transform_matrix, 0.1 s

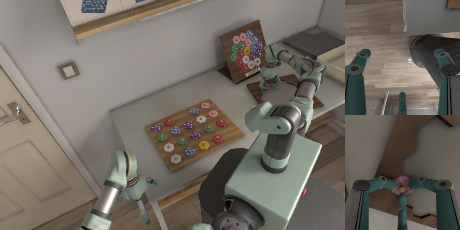R 308 -734 815, 0 0 -100, -73 69 0, 29, tips 0 -22 132, 19 11 132, -19 11 132. L 375 252 959, 0 0 -100, 0 -100 0, 142, tips 0 82 147, 71 -41 147, -71 -41 147. Base. Camera -57 435 1781, 51 -50 -70, -78 -61 -14
right matrix: -0.688 -0.726 -0.003 0.308 -0.726 0.688 0.003 -0.734 0.000 0.004 -1.000 0.815; gripper: 0.029; thumb: 0.000 -0.022 0.132; index: 0.019 0.011 0.132; middle: -0.019 0.011 0.132
left matrix: 1.000 0.000 -0.001 0.375 0.000 -1.000 -0.001 0.252 -0.001 0.001 -1.000 0.959; gripper: 0.142; thumb: 0.000 0.082 0.147; index: 0.071 -0.041 0.147; middle: -0.071 -0.041 0.147
base: 0.000 0.000 0.000

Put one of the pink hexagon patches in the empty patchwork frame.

right matrix: -0.687 -0.727 -0.003 0.308 -0.727 0.687 0.004 -0.735 0.000 0.005 -1.000 0.817; gripper: 0.011; thumb: 0.000 -0.014 0.129; index: 0.009 0.006 0.127; middle: -0.009 0.006 0.127
left matrix: 1.000 0.000 0.000 0.375 0.000 -1.000 -0.001 0.252 0.000 0.001 -1.000 0.959
